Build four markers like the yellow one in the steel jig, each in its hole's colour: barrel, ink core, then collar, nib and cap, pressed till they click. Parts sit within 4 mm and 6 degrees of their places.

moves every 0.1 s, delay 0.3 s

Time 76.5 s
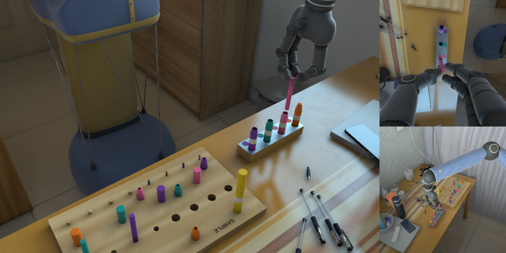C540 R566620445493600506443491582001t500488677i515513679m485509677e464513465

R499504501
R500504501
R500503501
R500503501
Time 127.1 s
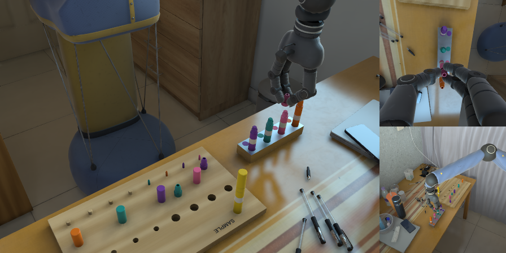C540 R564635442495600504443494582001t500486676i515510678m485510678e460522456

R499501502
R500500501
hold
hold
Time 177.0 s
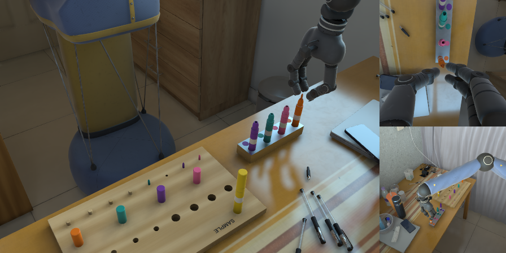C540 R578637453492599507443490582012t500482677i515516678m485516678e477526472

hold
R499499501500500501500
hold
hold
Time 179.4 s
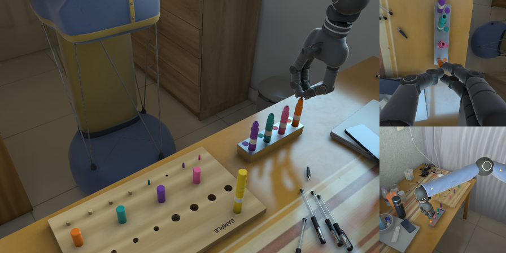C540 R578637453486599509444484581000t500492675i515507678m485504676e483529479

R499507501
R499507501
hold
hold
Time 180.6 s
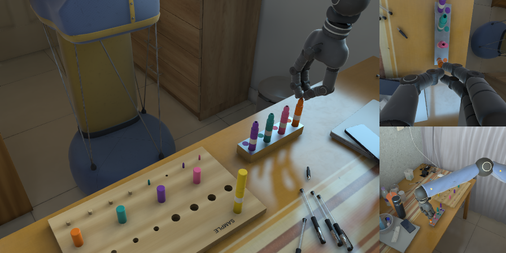C540 R578638453486599509444484581000t500492675i515508678m485504676e483530479

Rt500494500i500507499m500509501
Rt500494501i500506500m500508501
Rm500507502
Rt500497501m500504501
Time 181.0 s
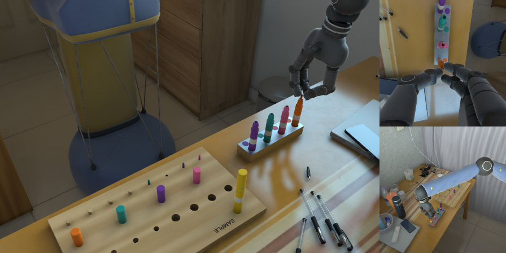C540 R578637453486599509444484581000t500488675i515512678m485508676e483529479

R499495501
R499490501
R499481501
R496474500e499484509
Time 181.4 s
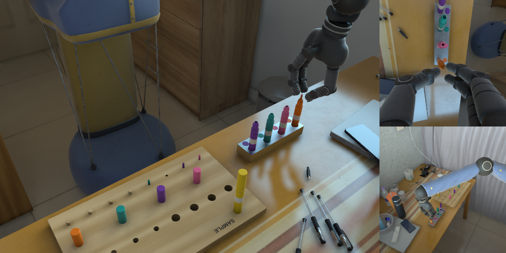C540 R578637453486599509444484581011t500483676i515517678m485516678e483529479

R485473495e486474498
R472478489
R462488483500500499500
R455497480499500498500
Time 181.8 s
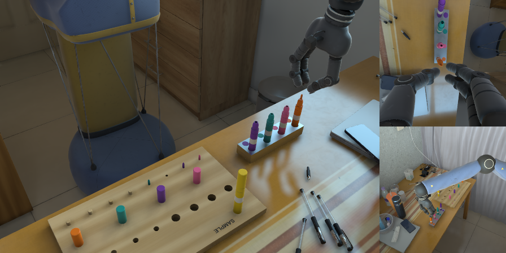C540 R577629452486599509444485581012t500482676i515517678m485516678e482524481

R452504479499500497500
R453507481500500497500
R453510481500501497500
R453512480499500497500
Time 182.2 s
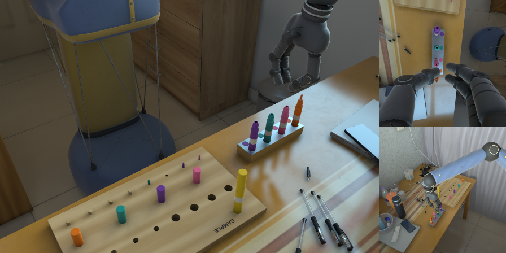C540 R560625444488599507443487581012t500482676i515517678m485516678e466512468

R453514480499500497500
R454515480499500498500
R455518480499501498500
R456521481499500497500
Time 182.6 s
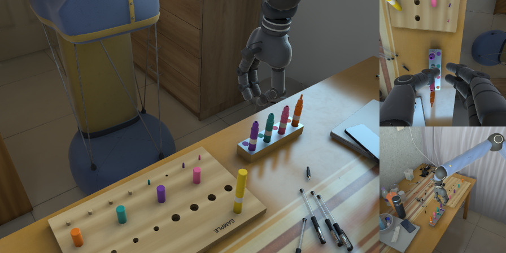C540 R540631435493600506443491582012t500482676i515517678m485516678e442510450

R459525483499500497500
R462528484
R472531488500500499500
R481531492
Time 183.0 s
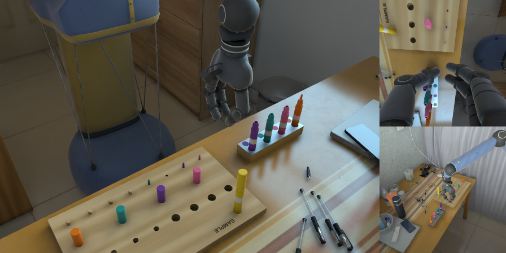C540 R520639426498600505443495582012t500482676i515517678m485516678e421512437

R489526497499500500500
R496519500e502511496
R499510500
R500504501
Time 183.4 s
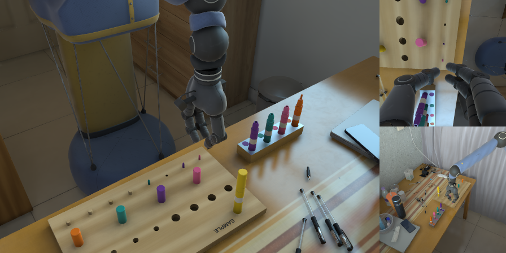C540 R509653421499600505443496582012t500482676i515517678m485516678e410519429

hold
R500500501
hold
hold
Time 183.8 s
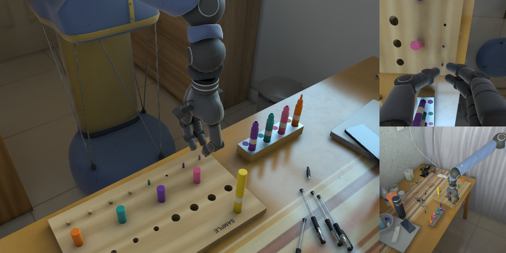C540 R509658420499600504443496582012t500482676i515517678m485516678e410522428

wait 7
R501498502
hold
hold
hold
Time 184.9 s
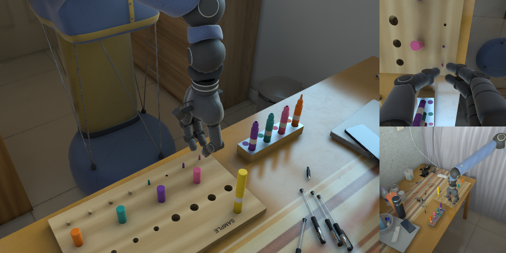C540 R509658420499600504443496582012t500482676i515517678m485516678e410522428

R501502501
R501505502
R501508502
R500508502
R500507501
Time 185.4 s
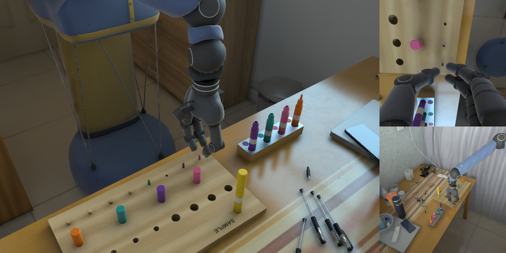C540 R509659421499600504443496582012t500482676i515517678m485516678e410523428

R500504501t500503500i500496500m500496500
R500502501t500504500m500495500
R500501502t500504500i500495500
Rt500504500i500495500m500495500
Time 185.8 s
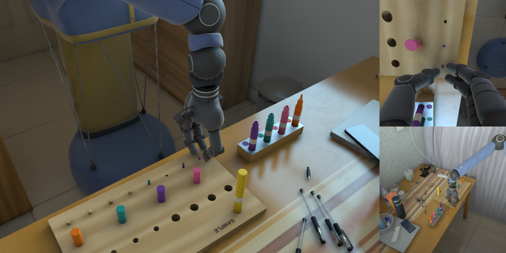C540 R509662421499600504443496582012t500482676i515517678m485516678e411525428

Rt500504500i500495500m500495500
Rt500504500i500495500m500495500
Rt500499500i500499500m500499500
Rt500502499i500498499m500499499
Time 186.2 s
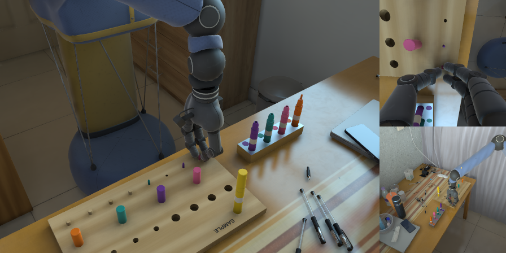C540 R509663421499600504443497582000t500488676i515511678m485510678e411526427

hold
R501498501i500498499m500498499
R501496501m500499500
R500493501
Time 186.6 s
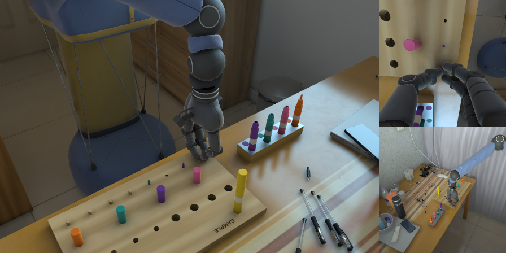C540 R509663421499600504443496582000t500489676i515508678m485507678e411526427

R500489501
R501485501i500498499
R503480502
R507474504e504486507
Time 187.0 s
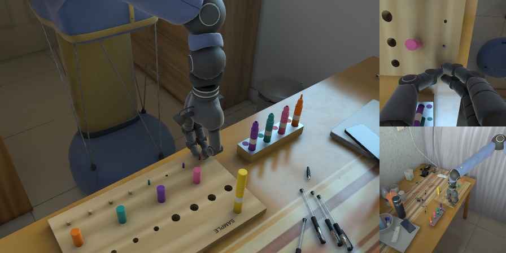C540 R509662421499600504443496582000t500490676i515508678m485506677e411525428

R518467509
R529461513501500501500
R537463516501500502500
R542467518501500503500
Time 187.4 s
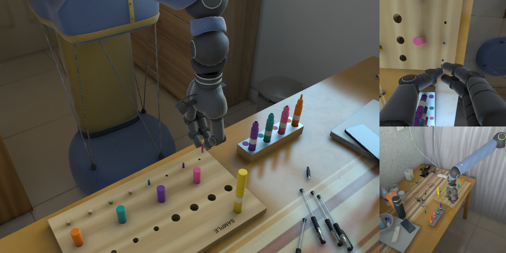C540 R511652422499600504443497582000t500490676i515508678m485506677e411520429

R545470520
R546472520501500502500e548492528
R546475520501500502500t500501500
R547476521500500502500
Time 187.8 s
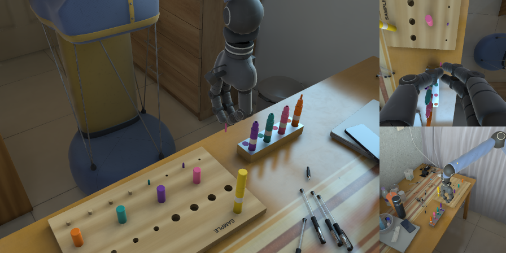C540 R528638428497600505443494582000t500490676i515507677m485506677e424514437

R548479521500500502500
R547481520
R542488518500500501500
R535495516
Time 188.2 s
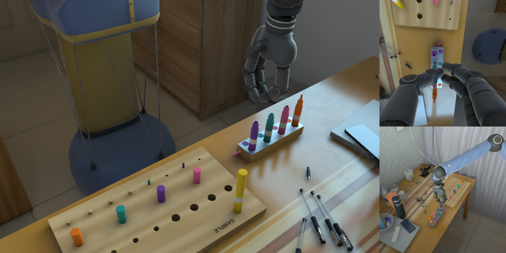C540 R548627437494600507443491582000t500491676i515507677m485506677e444511450

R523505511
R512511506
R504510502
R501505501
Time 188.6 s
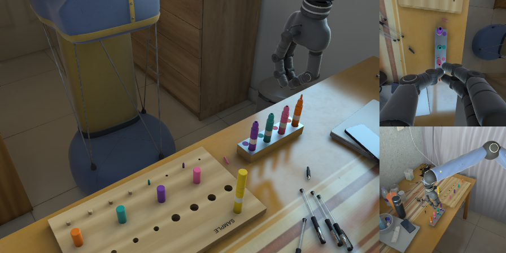C540 R565623444492599507444489582000t500491676i515507677m485506677e462513464

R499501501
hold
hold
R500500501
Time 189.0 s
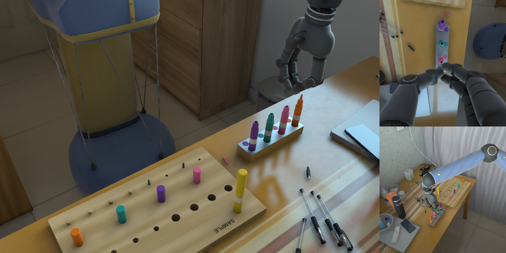C540 R567628445492599507444490582000t500491676i515507677m485506677e466516465

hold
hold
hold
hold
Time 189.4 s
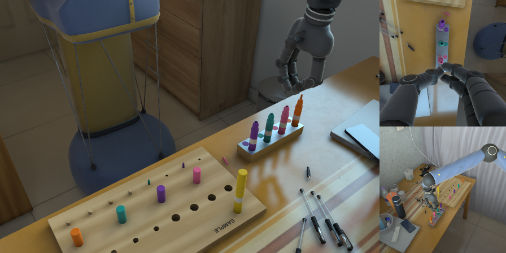C540 R567628445492599507444490582000t500491676i515507677m485506677e465517465

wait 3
R500495501
R500491501t500496500i500504500m500504500
R499487501500501500500t500492501i500508501m500509501
R498487499500504501500t500492501i500509501m500510501
R497493496499509501500
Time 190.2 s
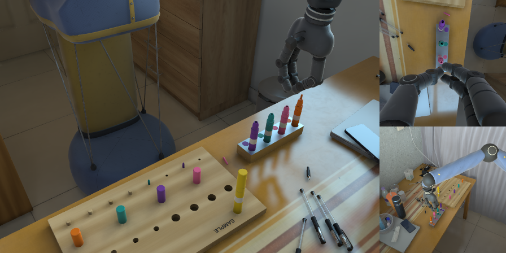C540 R567627444492599507444490582000t500491676i515507677m485506677e465516465

R497500494498514501500m500503500
R496504492498517501500
R495504491498518501500e499509494
R495504492498518500500e498505495
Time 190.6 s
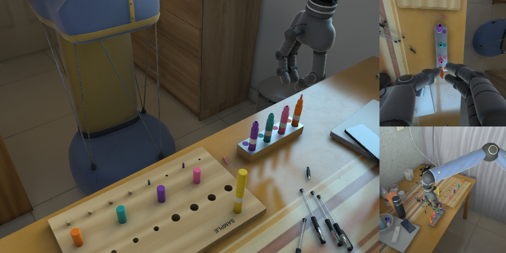C540 R566623443492599507451490587011t500483677i515516678m485516678e465515465

R495503492498518500500e498503496
R495503492498518501500e498506496
R495504492498519501500e499510493
R495505492499519501500e498512492
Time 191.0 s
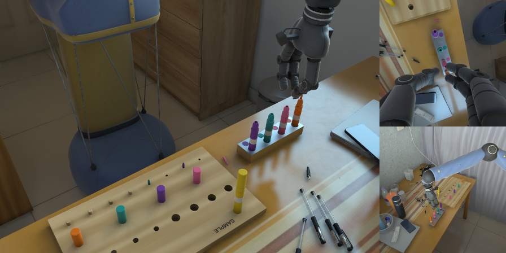C540 R564626439493600506476492597012t500482677i515516678m485516678e463517462

R494504492499518500500e498507494
R494504492498518500500e498503496
R494503493498518501500e499506496
R495503493498518500500e499510493
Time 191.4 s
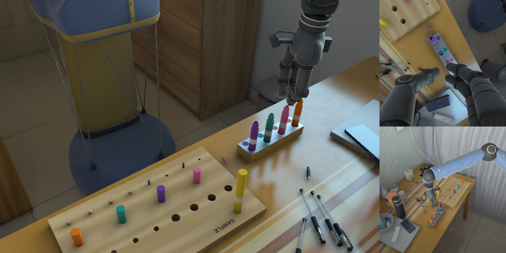C540 R562628435494600506504494600012t500482677i515516678m485516678e461519459

R495505492498518500500e497512491
R494505492498519500500e497511491
R494505493499519501500e498508495
R494505494499518501500e499504498
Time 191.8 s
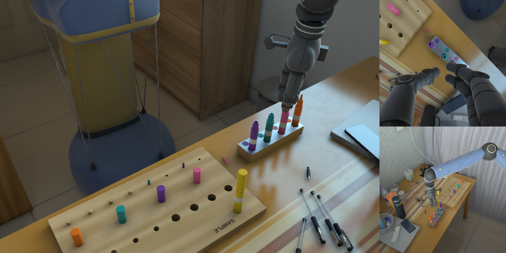C540 R560630431495600505531497595012t500482677i515516678m485516678e458520456

R494504493498518500500e497505495
R493504493498518500500e496509492
R493505493499518500500e496512491
R494505493499519500500e496512492
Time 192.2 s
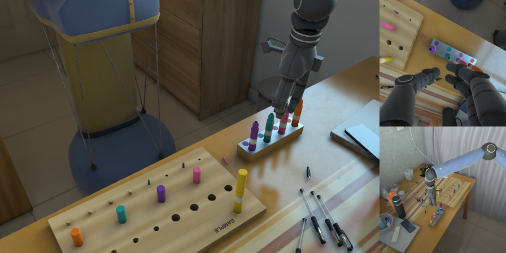C540 R557632427495600504556499583012t500482677i515516678m485516678e456522453

R494505494499519500500e497508494
R493505495499518500500e497503496
R493505495498518500500e496504495
R493506495498518500500e496509493
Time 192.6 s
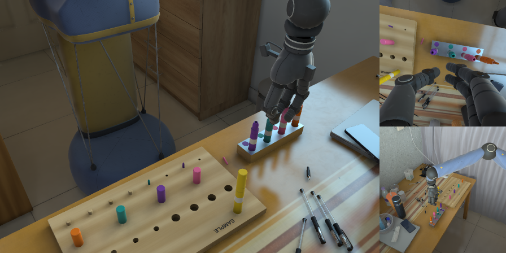C540 R554635424496600504577500564012t500482677i515516678m485516678e452524449

R493506495499518500500
R492505494499519500500
R492505495499519500500
R493505496499518500500e494507494
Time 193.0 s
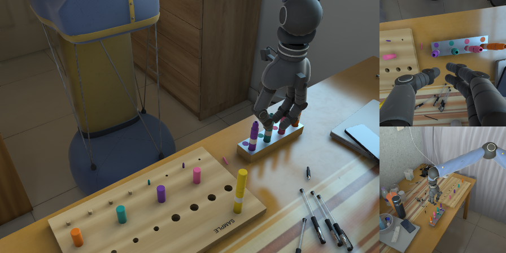C540 R551638421497600503591502541012t500482677i515516678m485516678e449525446

R492506496499518500500e496501497
R492506497499518500500e495503496
R492506498499518500500e492510492
R492506497499518500500e492512491
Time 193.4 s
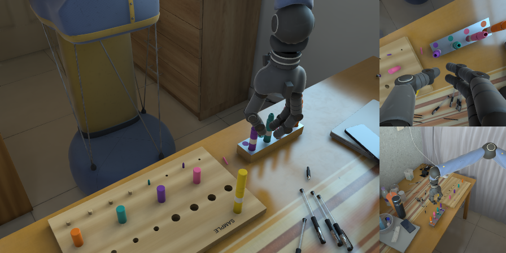C540 R548641418498600502599502514012t500482677i515516678m485516678e445528442

R491506497499519499500e492512490
R492506498499519499500e492512491
R491506499500518500500e492512492
R491506499500518500500e494506495
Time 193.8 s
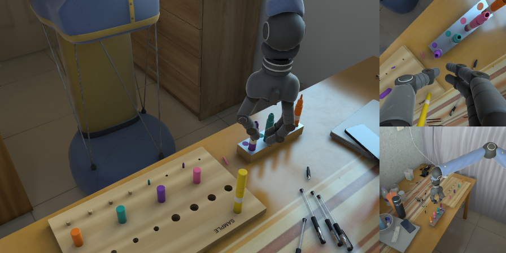C540 R544644416498600501599502486012t500482677i515516678m485516678e441530439

R490507500499518500500e493501496
R485511502499514500500e486504492
R478516504500509500500e481508488
R474520507
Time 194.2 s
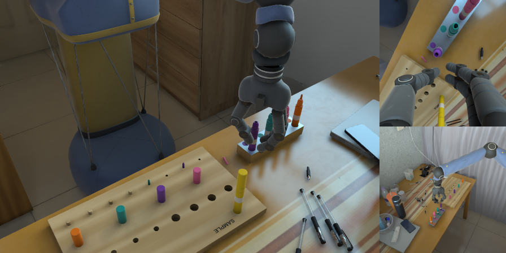C540 R541647415499600501591501459012t500482677i515516678m485516678e437533436

R475519511
R479515514
R483510513500500500500
R488507511
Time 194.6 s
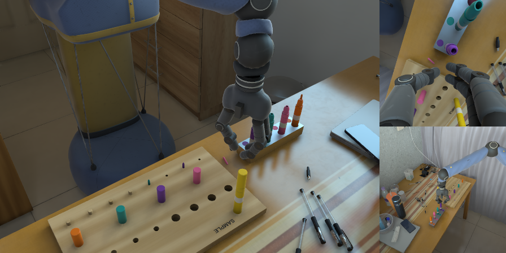C540 R531655417499600500586501449012t500482677i515516678m485516678e429534431

R493505508500500500500
R496502506
R498500504
R499499502
